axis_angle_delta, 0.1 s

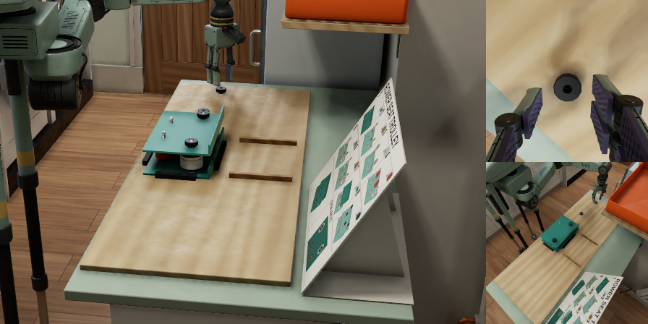R 608 374 61, 0 0 -100, -74 -68 0, 46. Base. Camera 617 -1782 796, 2 91 -42, 100 -2 2

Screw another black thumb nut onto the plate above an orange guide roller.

position: 0.0 -0.1 -0.3; rotation: 0.38 -0.33 -0.87 0.1
base: 0.0 0.0 0.0
